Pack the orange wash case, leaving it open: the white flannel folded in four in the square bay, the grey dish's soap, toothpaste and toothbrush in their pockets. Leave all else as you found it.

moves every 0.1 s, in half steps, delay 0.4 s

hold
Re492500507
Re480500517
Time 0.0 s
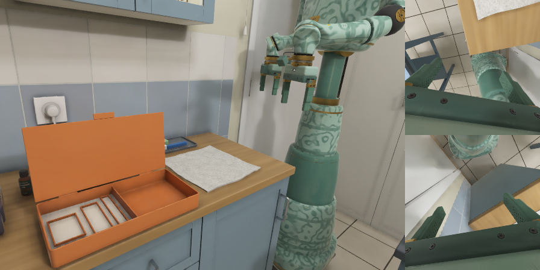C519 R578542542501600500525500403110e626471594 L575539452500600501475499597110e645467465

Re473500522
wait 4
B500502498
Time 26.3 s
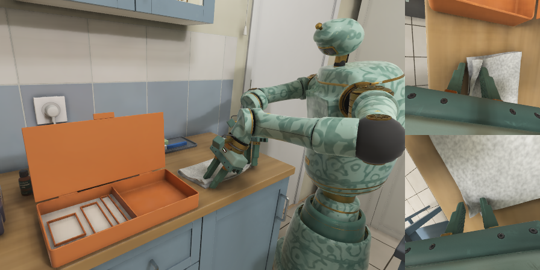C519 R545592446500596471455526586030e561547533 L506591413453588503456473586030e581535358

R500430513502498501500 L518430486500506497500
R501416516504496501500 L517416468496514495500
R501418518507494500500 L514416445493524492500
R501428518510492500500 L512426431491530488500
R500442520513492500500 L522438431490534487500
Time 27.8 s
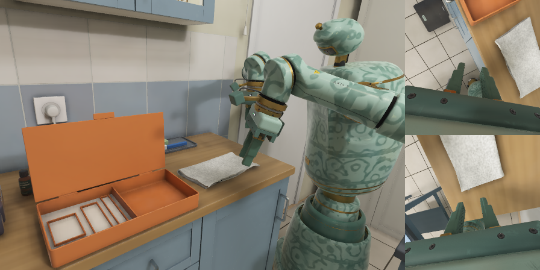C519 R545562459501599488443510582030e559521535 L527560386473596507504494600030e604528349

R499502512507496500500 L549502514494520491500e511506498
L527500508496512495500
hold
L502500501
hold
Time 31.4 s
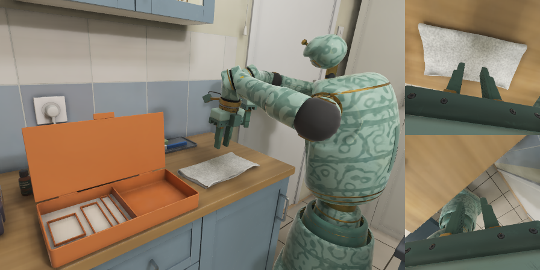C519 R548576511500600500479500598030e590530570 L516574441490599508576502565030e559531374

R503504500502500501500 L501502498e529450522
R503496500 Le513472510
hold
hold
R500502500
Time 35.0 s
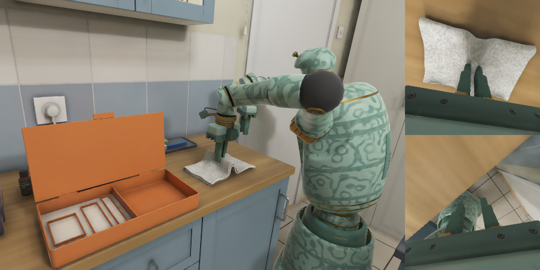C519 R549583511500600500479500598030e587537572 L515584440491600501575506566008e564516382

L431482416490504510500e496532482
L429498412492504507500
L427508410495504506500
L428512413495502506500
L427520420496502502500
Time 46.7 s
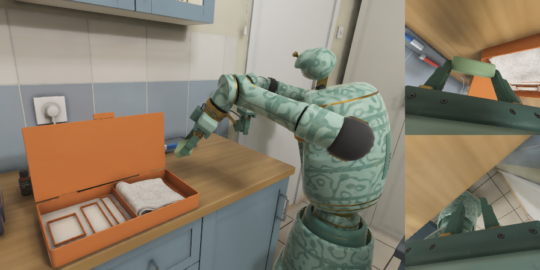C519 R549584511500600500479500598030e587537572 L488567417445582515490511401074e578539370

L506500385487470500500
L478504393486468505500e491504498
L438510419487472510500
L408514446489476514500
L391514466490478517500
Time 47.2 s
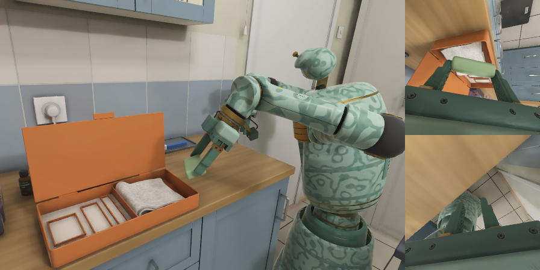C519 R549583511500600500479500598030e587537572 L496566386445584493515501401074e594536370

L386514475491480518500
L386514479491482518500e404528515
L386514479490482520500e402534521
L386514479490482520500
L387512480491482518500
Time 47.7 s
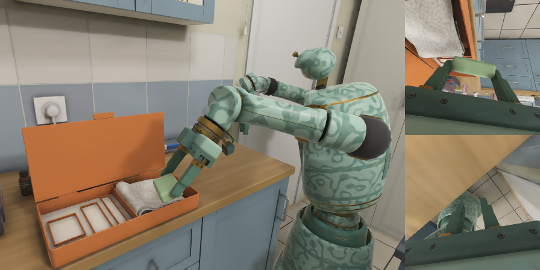C519 R549584511500600500479500598030e587537572 L478569367443577472539495408074e581538370

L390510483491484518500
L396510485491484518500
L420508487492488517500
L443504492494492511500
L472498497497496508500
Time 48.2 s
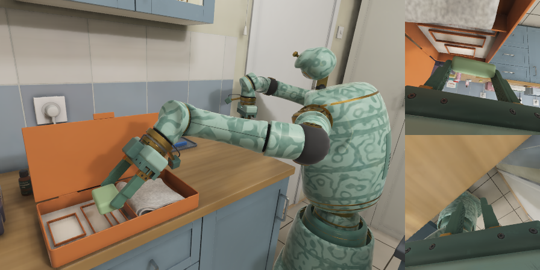C519 R549583511500600500479500598030e587537572 L448574361439566457555497417074e554546377

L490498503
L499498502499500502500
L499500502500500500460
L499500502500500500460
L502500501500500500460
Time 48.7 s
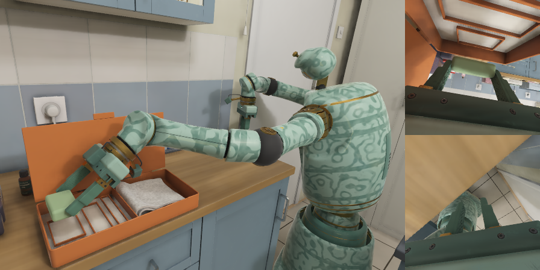C519 R549584511500600500479500598030e587537572 L430576357437558448563500423074e537553389

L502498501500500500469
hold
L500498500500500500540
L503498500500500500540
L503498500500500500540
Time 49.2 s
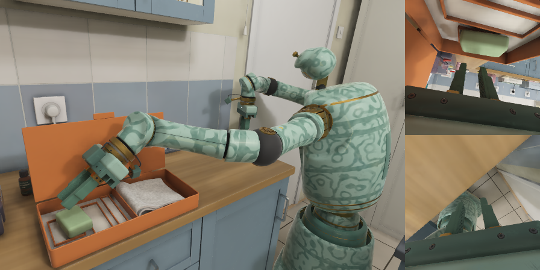C519 R549584511500600500479500598030e587537572 L430576358437557448564500423022e537553389

L503500500500500500540
L500500500500500500540
L500498500500500500521
hold
hold
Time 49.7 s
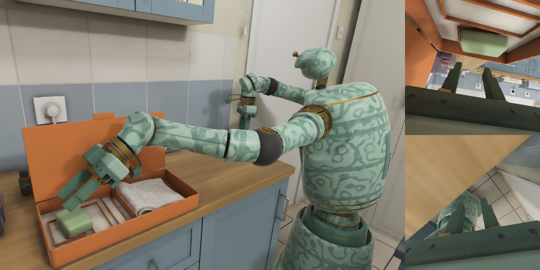C519 R549584511500600500479500598030e587537572 L430576358437557448564499423040e537553389

hold
L508502503501496498500
L517508508504492498500
L524514511506486495500
L529520512509482492500
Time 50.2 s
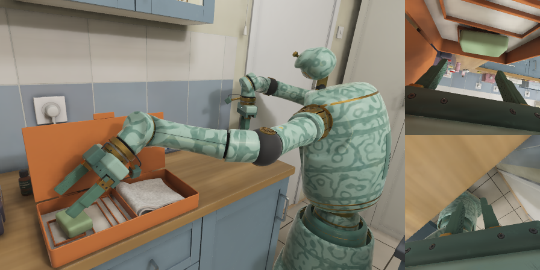C519 R549584511500600500479500598030e587537572 L430576358437558448564499423091e537553389

L520528507508486493500
L507534498504492495500
L499532492
L496522492
L496512495
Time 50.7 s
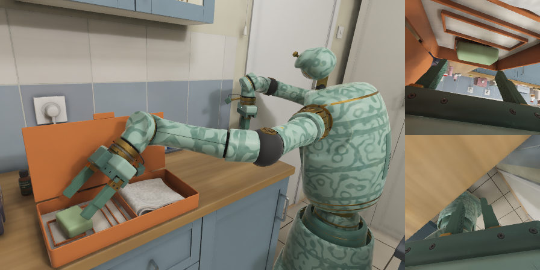C519 R549584511500600500479500598030e587537572 L435580360445563445571500430091e538553388

hold
hold
hold
hold
L503498500500500500460
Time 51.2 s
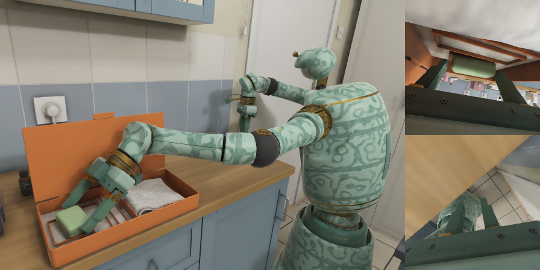C519 R549584511500600500479500598030e587537572 L434587359447564444573500431091e536555390

L503498500500500500460
L501498498500500500490
L501498498500500500490
L500498500500500500490
hold
hold
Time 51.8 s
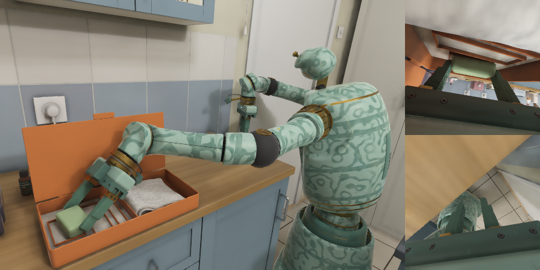C519 R549584511500600500479500598030e587537572 L434587358448564444573500431074e536555390

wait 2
L500488500500502500500
L497480498500506500500
L494484495502510501500
L491494496502514501500
L488498496500514500500
L489498494499514502500
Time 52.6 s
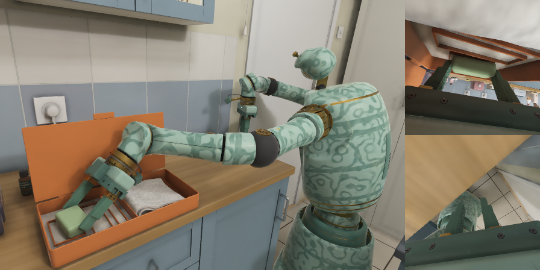C519 R549584511500600500479500598030e587537572 L434586359447564444572500431074e536554390

L492504497499510502500
L498510496500506500500
L500516500
L502514501
L502508501
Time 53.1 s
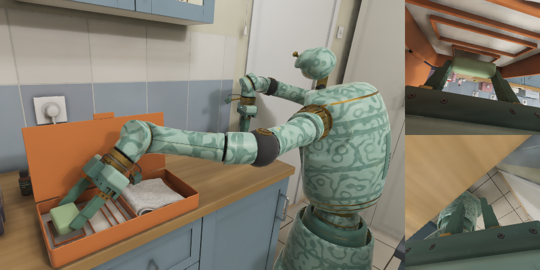C519 R549584511500600500479500598030e587537572 L431585357441564451564500423074e536554390

hold
L501498498
hold
hold
L502498501500500500510
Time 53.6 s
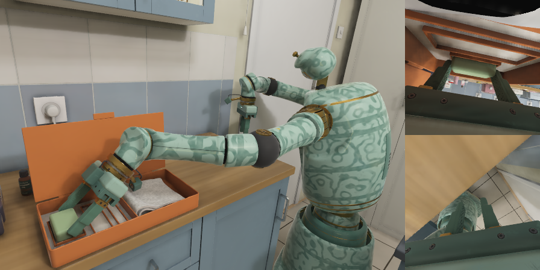C519 R549584511500600500479500598030e587537572 L430588357440564453562500421074e536555390

L502498501500500500508
hold
hold
L503496500
L509480504
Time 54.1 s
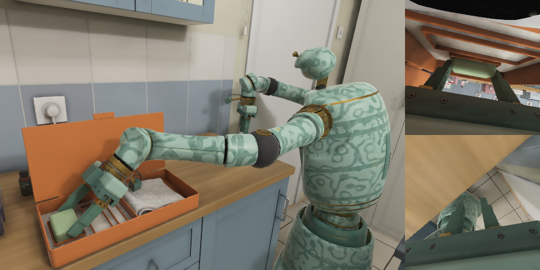C519 R549584511500600500479500598030e587537572 L430588357440565453562500421076e536555390

L517462510
L524438515
L530424520504500498500
L550422530508502496500
L570428537509502494500
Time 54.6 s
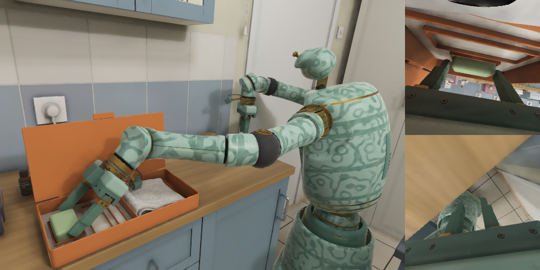C519 R549584511500600500479500598030e587537572 L431587357440565453562500421082e537554389

L578432539512502494500
L579434542512502494500
L578432543512502494500e532492481
L578432543512500491500
L579432542512500491500
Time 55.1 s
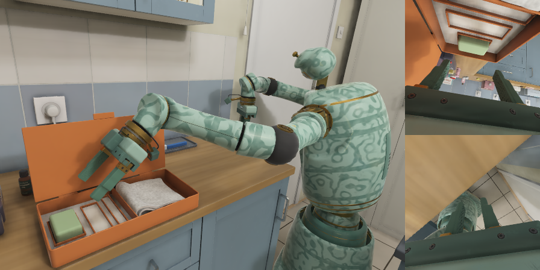C519 R549584511500600500479500598030e587537572 L442569364441567456561502421082e546548382

L580432543512502491500
L577434550513502492500
L571440558513502492500
L556452575516502489500
L542464591518504489500e488458513
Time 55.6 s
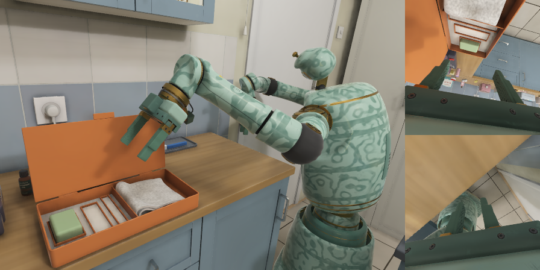C519 R549584511500600500479500598030e587537572 L463551375444574463560506420082e555545377

L525482606520504487500e492440517
L514494615520504487500e494432521
L504502621521504488500e487436528
L502504621521504488500e483440532
L503504620521504488500
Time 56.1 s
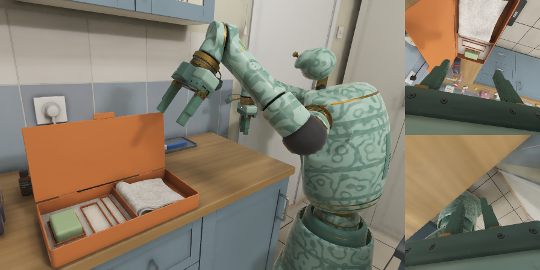C519 R549584511500600500479500598030e587537572 L480537392449582475559512420082e556539377

L503504620523504490500
L497510618524506491500
L486518615523506490500e465474544
L470536600523504490500e453492542
L452554584520504490500
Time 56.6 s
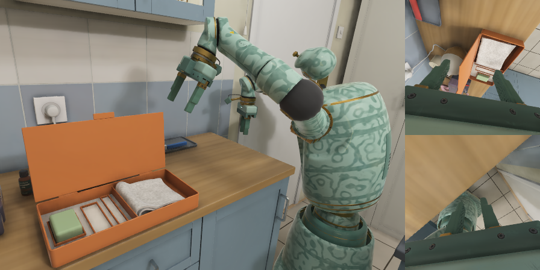C519 R549584511500600500479500598030e587537572 L482537422458590490559518421082e553521385

L439566562518504493500
L431572546516504495500
L427574538515502496500
L425576536514502495500
L428576536512502497500
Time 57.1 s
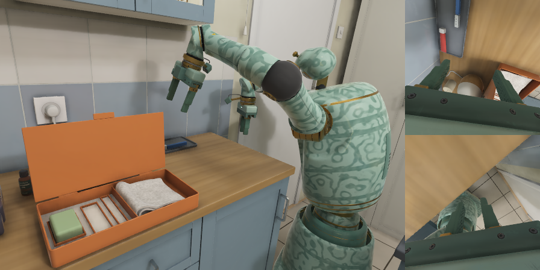C519 R549583511500600500479500598030e587537572 L476544449467594507558526423082e543514397

L428576536512502497500
L428572533512502497500
L430568533512502497500
L444556528511500498500
L460542520508500499500
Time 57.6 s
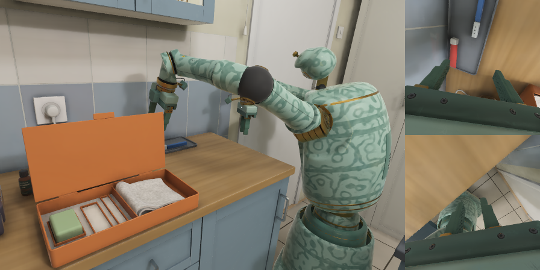C519 R549584511500600500479500598030e587537572 L458564460474595519558531425082e530519409

L477522510
hold
hold
hold
L498498499
